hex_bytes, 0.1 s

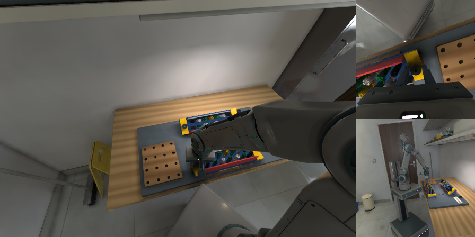R 86 597 229, 0 100 0, -100 0 0, 35. Base. Head 40 50. Camera 670, 0 77 64, 100 0 0

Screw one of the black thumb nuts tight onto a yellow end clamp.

80080080080080072CAF2800800800800800
